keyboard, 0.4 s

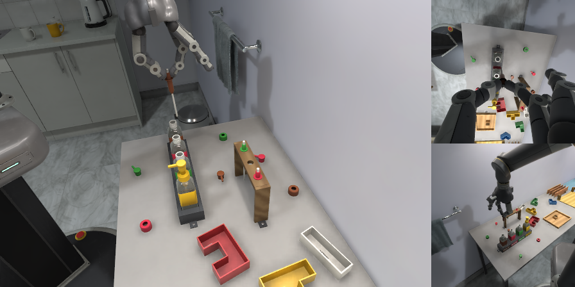R -140 275 640, 7 100 1, 96 -7 28, 4, tips 0 -15 175, 30 94 177, 0 13 178, -30 99 175. Base. Camera 578, -4 63 78, 100 7 0

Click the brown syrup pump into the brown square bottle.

> a16 f17 w14 x4
